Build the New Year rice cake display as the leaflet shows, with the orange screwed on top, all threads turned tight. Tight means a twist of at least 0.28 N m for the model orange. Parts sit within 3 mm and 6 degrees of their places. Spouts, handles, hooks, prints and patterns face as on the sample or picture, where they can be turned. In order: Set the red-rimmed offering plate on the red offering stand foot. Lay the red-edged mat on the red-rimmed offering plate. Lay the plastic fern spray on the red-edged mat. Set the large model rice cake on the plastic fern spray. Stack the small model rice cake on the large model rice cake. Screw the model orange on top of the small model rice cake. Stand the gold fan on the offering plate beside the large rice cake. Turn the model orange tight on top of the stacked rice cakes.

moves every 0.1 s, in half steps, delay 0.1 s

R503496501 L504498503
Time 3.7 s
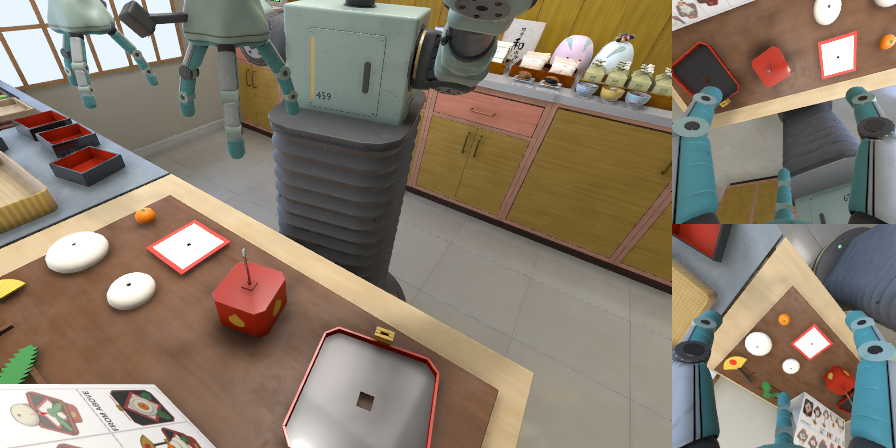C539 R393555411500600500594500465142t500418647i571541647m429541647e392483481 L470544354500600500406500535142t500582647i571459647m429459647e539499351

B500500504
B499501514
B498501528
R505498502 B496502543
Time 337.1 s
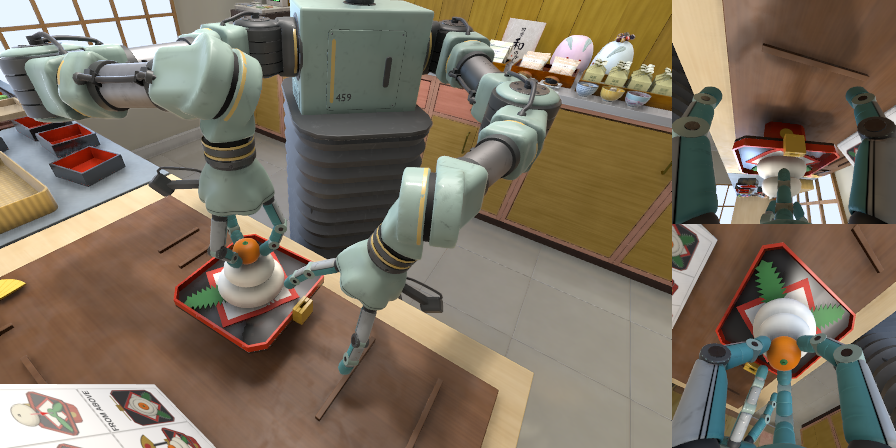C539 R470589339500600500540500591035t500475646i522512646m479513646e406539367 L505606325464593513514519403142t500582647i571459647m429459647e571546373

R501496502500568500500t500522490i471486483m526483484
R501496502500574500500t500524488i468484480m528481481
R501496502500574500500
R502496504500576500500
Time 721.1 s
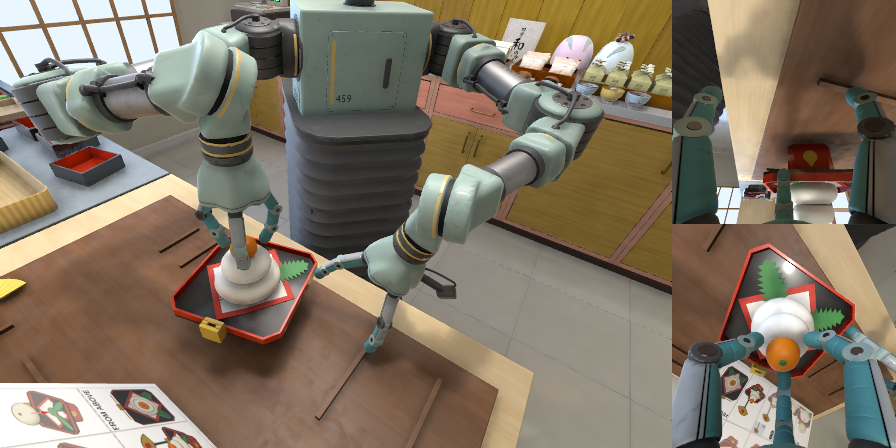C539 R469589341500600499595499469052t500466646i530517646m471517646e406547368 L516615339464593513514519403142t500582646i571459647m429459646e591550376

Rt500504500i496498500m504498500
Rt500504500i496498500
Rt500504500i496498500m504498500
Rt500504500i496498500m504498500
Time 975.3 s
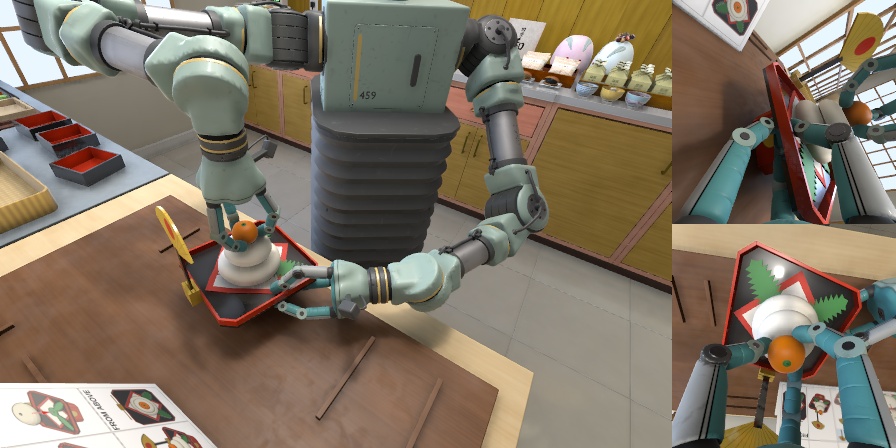C539 R465591349501600501552501415033t500477645i530501643m494520643e405523383 L481611337401512497488401500000t500511643i507496649m498495645e595597381

R503524501495520503500
R501524502494520502500
R501524502494518502500
R501524502496518500500
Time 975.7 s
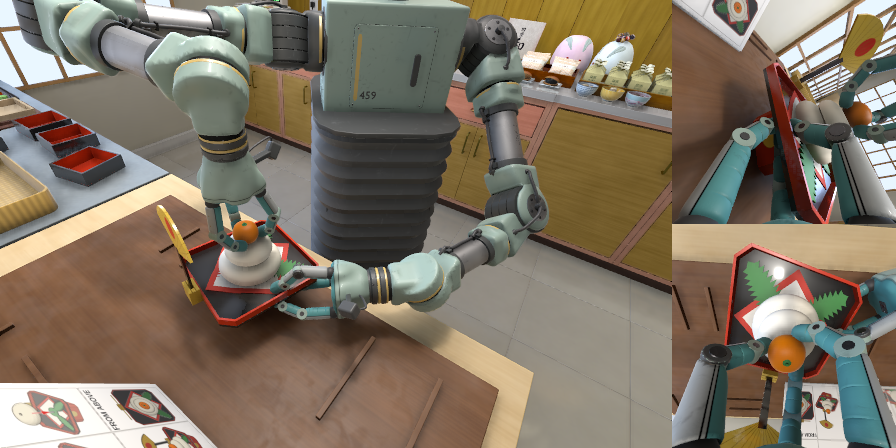C539 R465591349500600502546501411034t500477645i531500643m495520642e406522383 L481611337401512497488401500000t500511643i507496649m498495645e595597381

R502524499494520502500
R502524499494520502500
R502522499495526503500
R502522499495534503500
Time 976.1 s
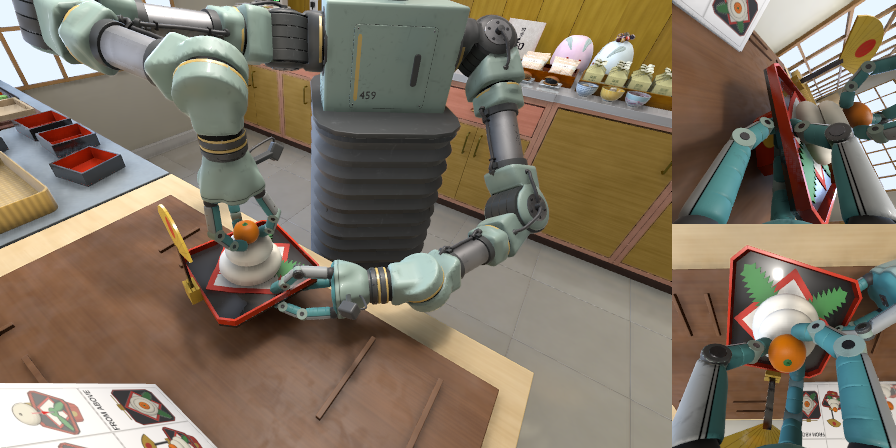C539 R465591349501600502539501408034t500478645i532499643m497521642e405522383 L481611336401512497488401500000t500511643i507496649m498495645e595597381

R502522499494540502500
R502522499494544502500
R503498501500492500500i449493472m518468475 L501498502
L501498502
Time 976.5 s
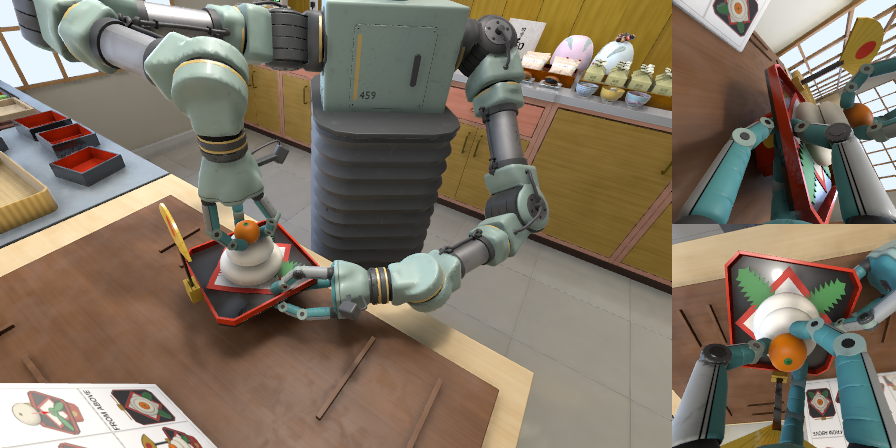C539 R465591349501600503524502403036t500478644i533496642m501522641e406521383 L481611336401512497488401500000t500511643i507496649m498495645e595597381

hold
hold
hold
Ri451492472m519469475
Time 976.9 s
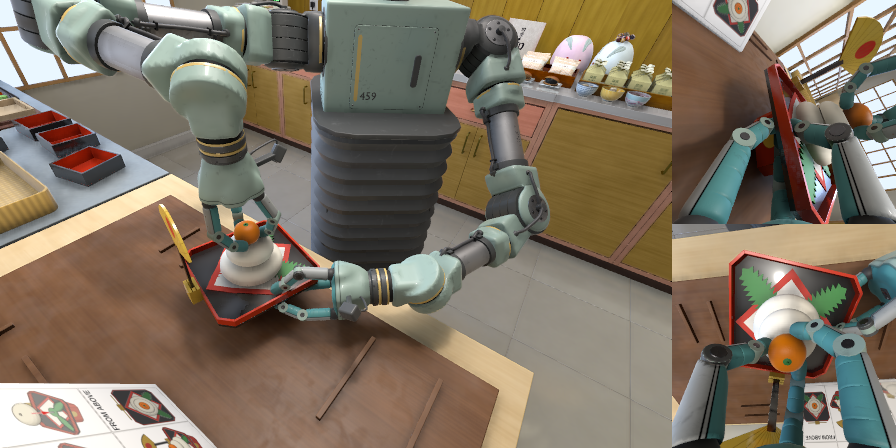C539 R466591349501600505533504406035t500478645i532497643m499522641e406522383 L481611336401512497488401500000t500511643i506496649m498495645e595597381

R501498502
hold
hold
R503498501497500502500t500529483i454489473m521473475
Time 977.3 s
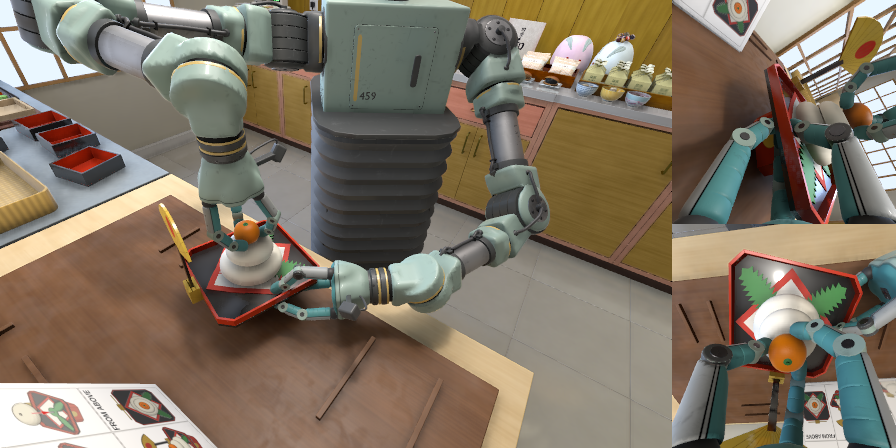C539 R465591349501600504533503406035t500478645i533497643m499522641e406522383 L481611336401512497488401500000t500511643i507496649m498495645e595597381

R503496501496498500500t500514494i477495493m509486492
R504494502494494502500t500499500i500500501m499500500
R504494502494492502500t500498500i501501500m498501500
R505494504494490502500t500498500i501502500m497501500
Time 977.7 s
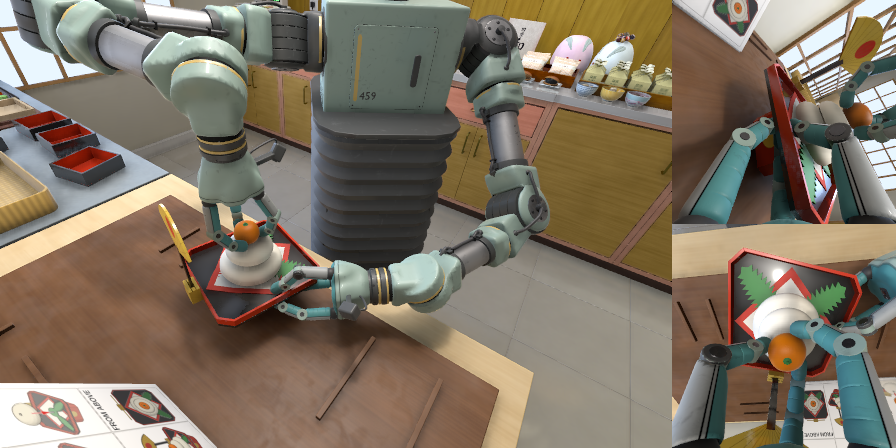C539 R465591349501600503534502406039t500476645i535497644m498523642e406522383 L481611336401512497488401500000t500511643i507496649m498495645e595597381

R505494504495490503500t500498500i502502500m497501500
R505492504497488502500t500490500i507508501m483506502
R507490503497488502500t500478500i511518502m470504504
R505490504496488500500i507520503m471504504
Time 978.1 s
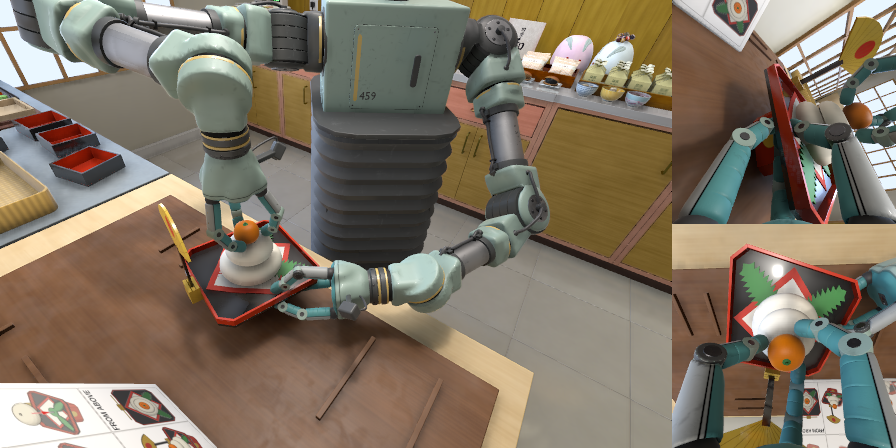C539 R466591349500600500540500408050t500468646i539502644m489526643e406521383 L481611336401512497488401500000t500510643i507495649m498495645e595597381

R505490504496488500500t500490501i502514502m480501503
R503490505i497509501m489497501
R502490503498494501500i497505500m494496500
hold
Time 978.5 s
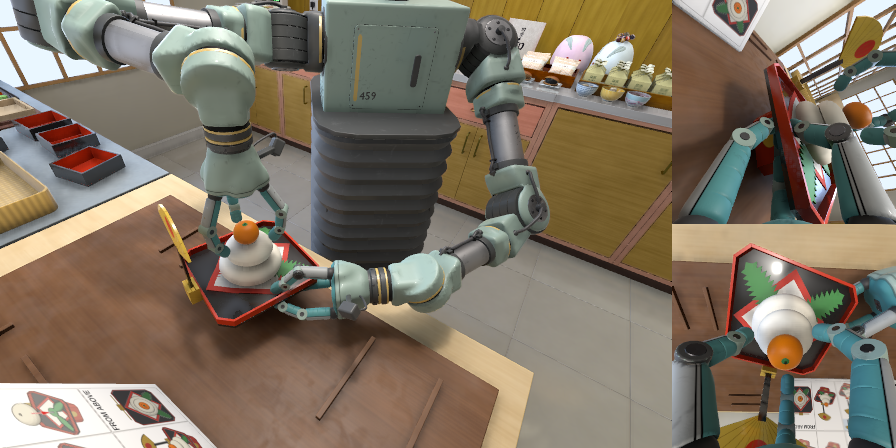C539 R466589349499600498545498411076t500454647i542520647m463525647e405521383 L481611336401512497488401500000t500511643i507495649m498495645e595597381

Rm498499500
hold
hold
R504496502t500509500i492497500m507495500
R505498504t500512500i489495500m510494500
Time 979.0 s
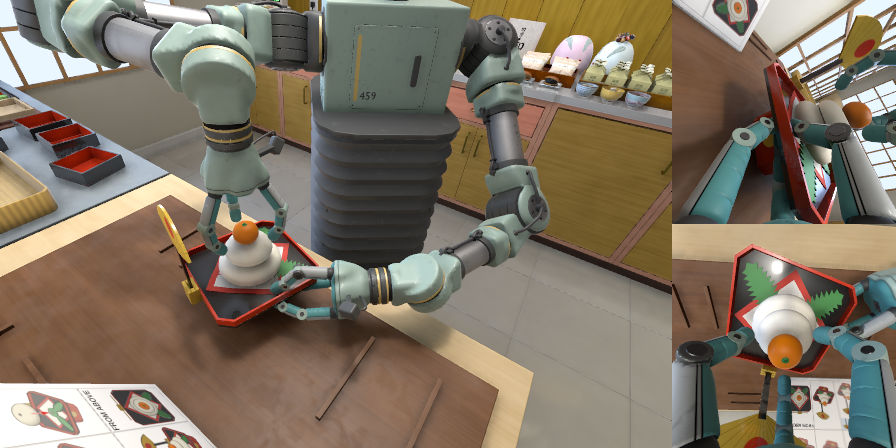C539 R466589349499600498546498411076t500454647i540522647m461523647e406521383 L481611336401512497488401500000t500511643i507495649m498495645e595597381

Rt500511500i490495500m510494500
R505500504500504500500t500509498i488493497m512493497
R503498505500518500500t500502500i498499500m502499500
R503498505499540498500t500510498i489494497m511494497
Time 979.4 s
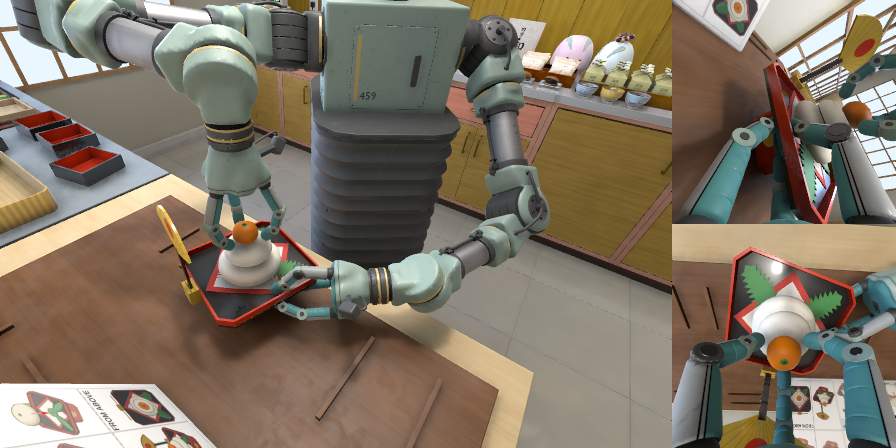C539 R467589349499600498545498411047t500468646i527516645m473516645e406521383 L481611336401512497488401500000t500511643i507495649m498495645e595597381

R502496503499568498500t500499500i502501501m498501501
R501498502499592498500t500498500m497501501
R503498501499608498500t500495501i505503502m494502502
R501498502499614498500m497501501
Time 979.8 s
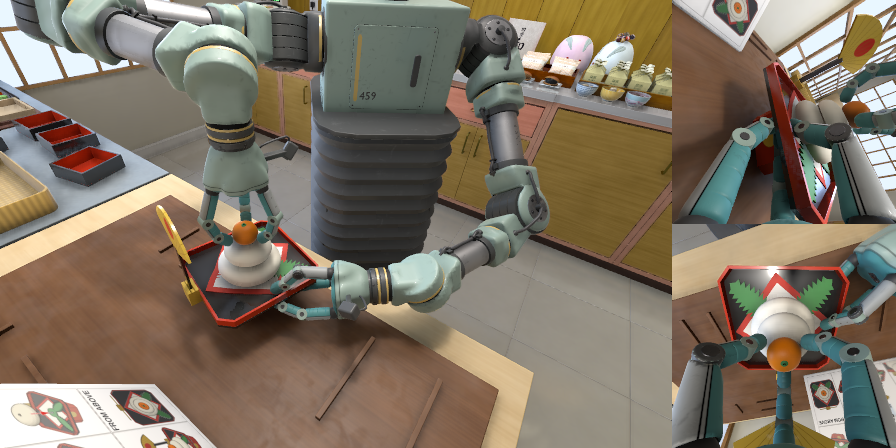C539 R467589350499600498510498400047t500468646i527516646m473516646e406519383 L481611336401512497488401500000t500511643i507495649m498495645e595597381

R503496501498618497500
R501496502498618497500
R502496503500618496500
R502498503500614496500
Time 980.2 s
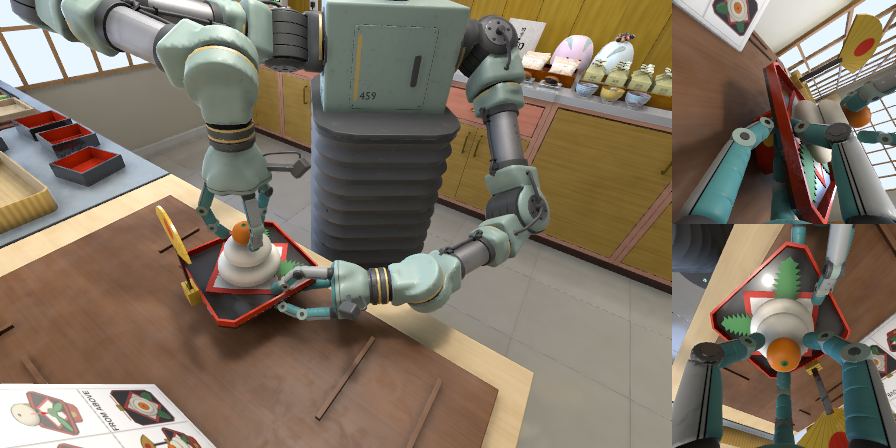C539 R467589349499600497447497415050t500467646i529517647m471516647e407515383 L481611336401512497488401500000t500511643i507495649m498495645e595597381

R502498503501598497500
R501498502499578498500
R501496502499550498500
hold
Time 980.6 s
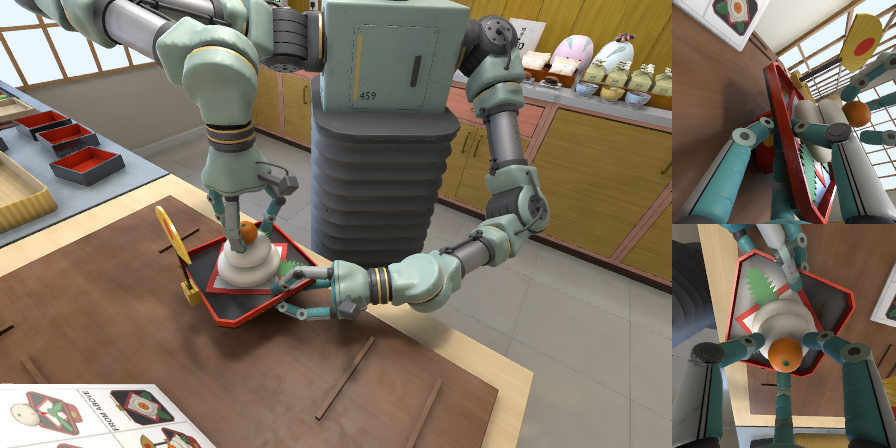C539 R467589349499600498411498454050t500467646i529517647m471516647e408511384 L481611336401512497488401500000t500511643i507495649m498495645e595597381

hold
hold
hold
R504500500503500501500
R506504498504500500500
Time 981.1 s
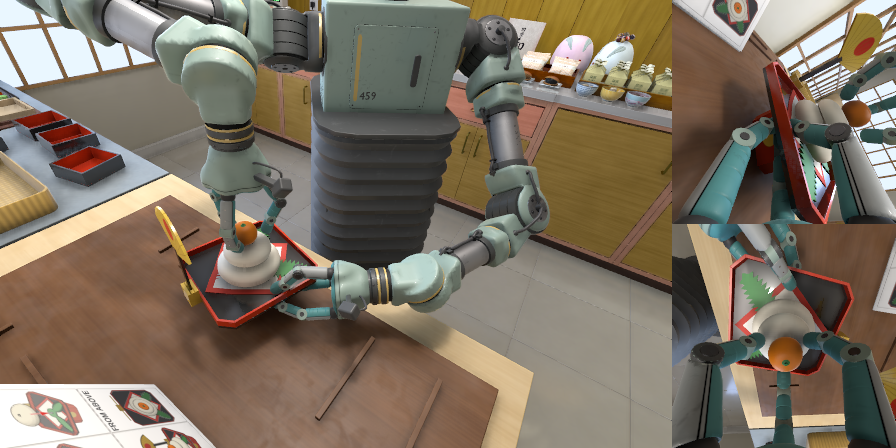C539 R467589349500600498408499460050t500467646i529517647m471516647e408510384 L481611336401512497488401500000t500511643i507495649m498495645e595597381

R506506498
R506508501
R504506502
hold
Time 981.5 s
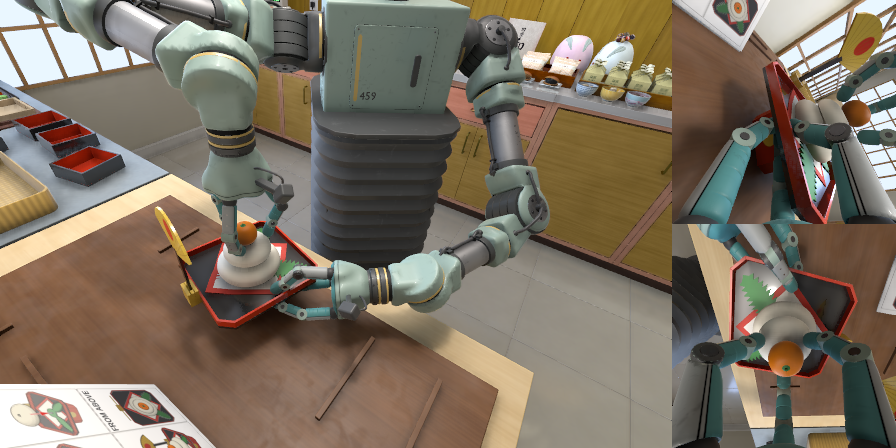C539 R468590349500600500408500461050t500467646i529517647m471516647e409511383 L481611336401512497488401500000t500511643i507495649m498495645e595597381

hold
hold
R501498502
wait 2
Rt500505500i495497500m505498500
hold
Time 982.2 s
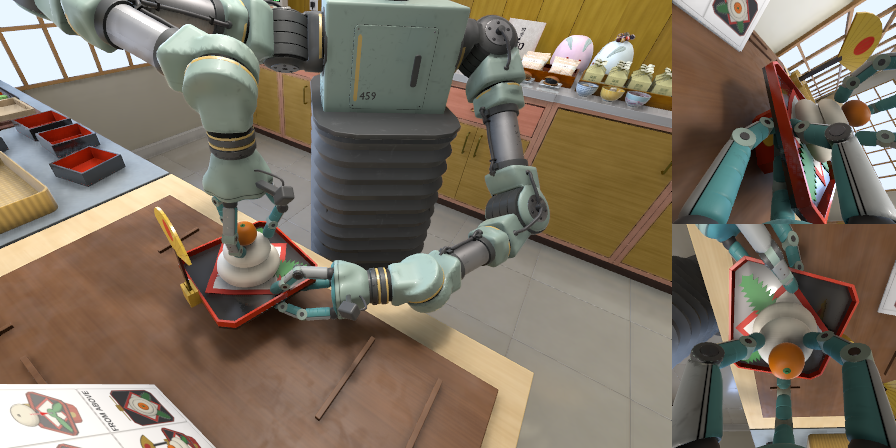C539 R468591349500600500408500460050t500467646i529517647m471516647e409511383 L481611336401512497488401500000t500511643i507495649m498495645e595597381

Rt500505500i495497500m505497500
Rt500505500i495497499m500500499
Rt500504500i499500499m500500499
Rt500505500
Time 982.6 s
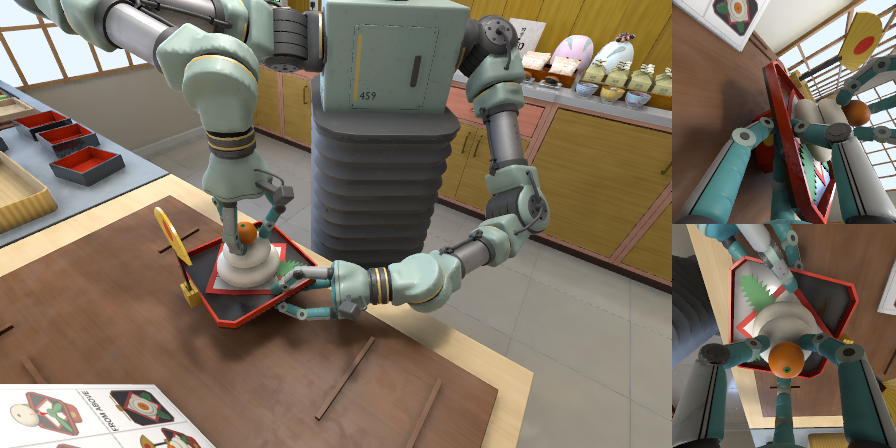C539 R467591349500600500408500461040t500474646i524514647m474515647e409511383 L481611336401512497488401500000t500511643i507495649m498495645e595597381

Rt500504500
Rt500504500
Rt500505500i501500500
Rt500505498i493496498m507496498
hold
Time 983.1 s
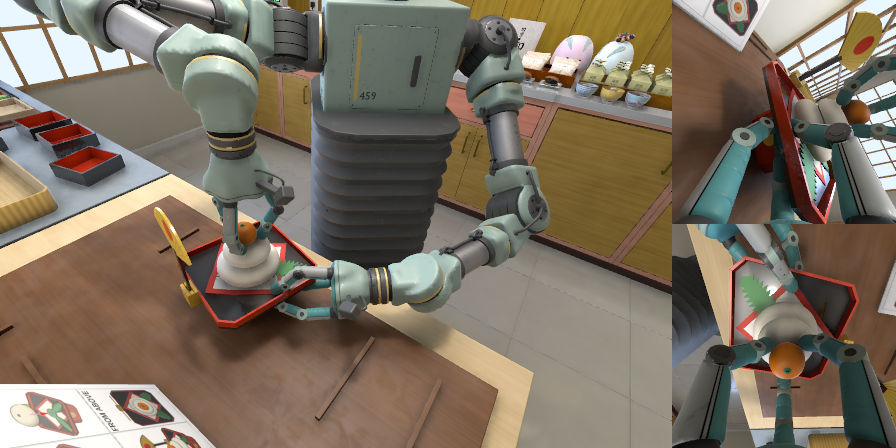C539 R468591349500600500408500461038t500479647i524515646m473516646e409511383 L481611336401512497488401500000t500511643i507495649m498495645e595597381

hold
Rt500506498i492496498m508495498
Rt500507497i491495497m509495497
Rt500508497i490495497m510495497
Rt500509496i489494496m511494496
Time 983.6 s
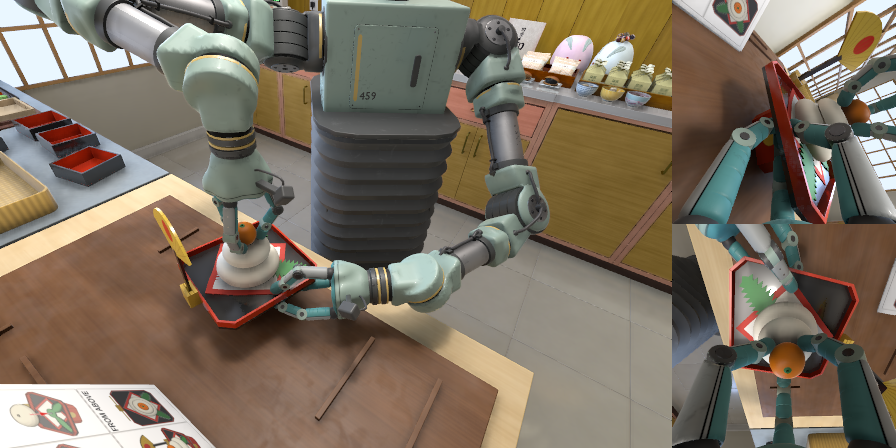C539 R468591349500600500408499460034t500480646i523513646m475514646e409511383 L481611336401512497488401500000t500511643i507495649m498495645e595597381

Rt500510496i488493495m512493496
Ri487493494m513493495
Rt500511495i486492494m514492494
Rt500512495i485492494m515491494
Rt500513494i484491493m516491493
Ri483491492m517490493
Rt500514493i482490491m518489492
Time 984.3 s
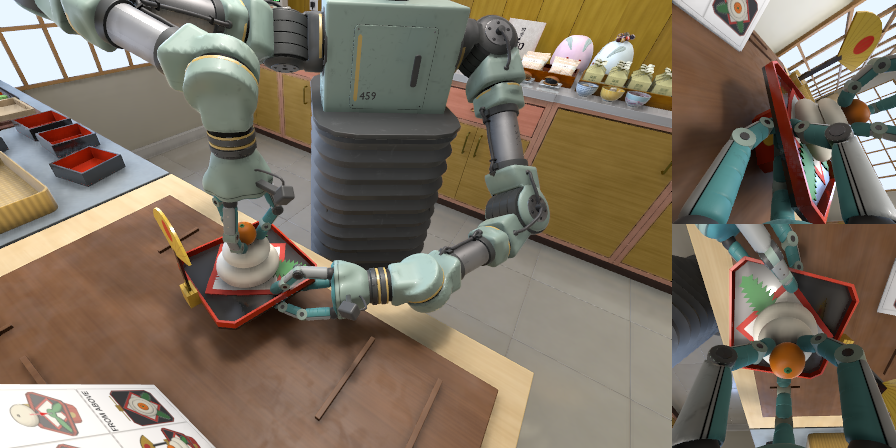C539 R468591349499600500408499460033t500480646i522512646m475514646e409511382 L481611336401512497488401500000t500511643i507495649m498495645e595597381

Rt500515493i481489491m519489492
R501500502500498500500t500516492i480489490m520488491
R500500500500496500500i479488489m521488490
R499500498500492500500t500517491i478488488m522487489
R495500496502486499500
R493500493500480500500t500519490i477487487m524487488
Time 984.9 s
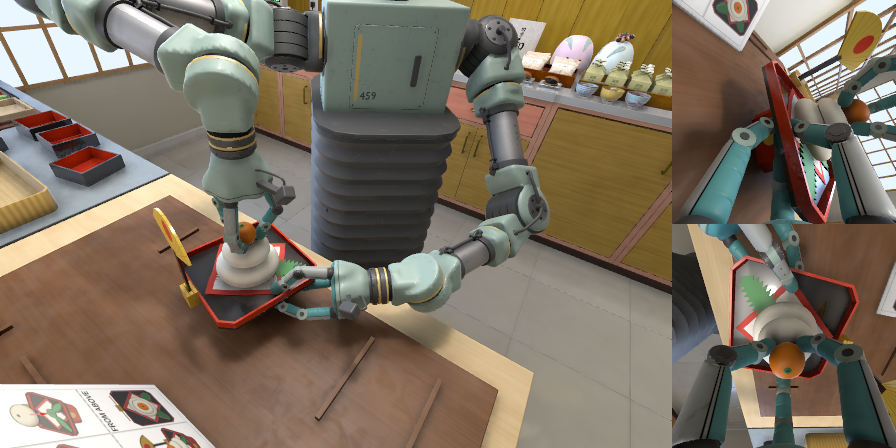C539 R467591349499600500409499458033t500481646i522512646m475513646e409511382 L481611336401512497488401500000t500511643i507495649m498495645e595597381

R491498489500478500500t500520490i476486487m526487487
R490498488500476500500t500521489i476486486m527487486
R490498488500476500500i475485485m528487485
R491498487499476498500t500522488i475484485m529486485
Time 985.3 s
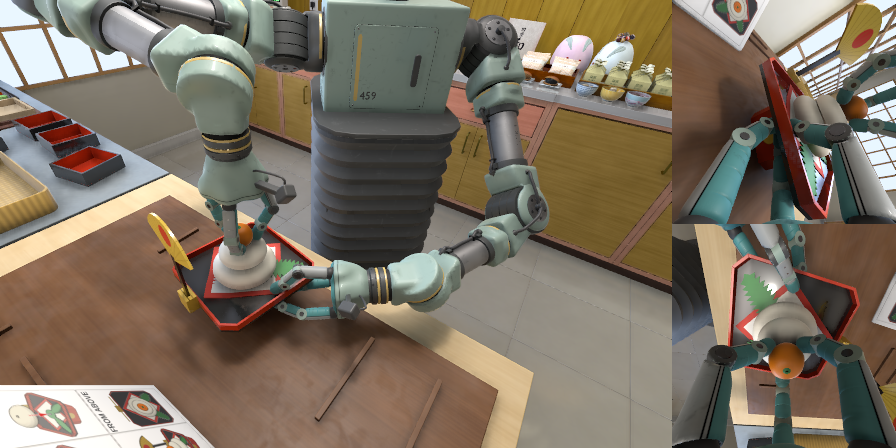C539 R466591348499600501415500448032t500480646i521512645m474512646e409512382 L481611336401512497488401500000t500511643i507496649m498495645e595597381

R490500485497476499500t500523488i474484484m531486484
R492498484497476499500t500524487i473483483m532486483
R492500484498474501500t500525486i473482482m533486482
R492498484500474500500i472482481m534485481
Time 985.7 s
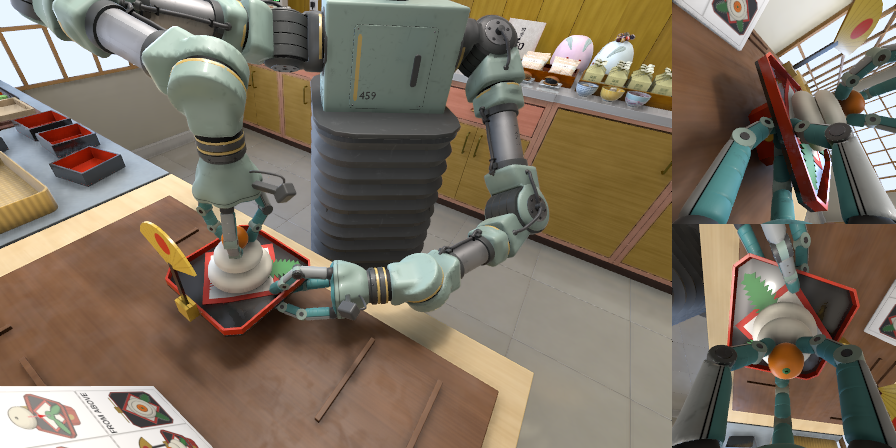C539 R465591346499600500422500437032t500480646i520512645m474512646e408514383 L481611336401512497488401500000t500511643i507496649m498495645e595597381

R493498485499478498500t500526485i471481480m535485480
R495498489499484498500
R498498494497490499500t500528484i470480479m536484478
R500500496t500528483i469480478m537484477
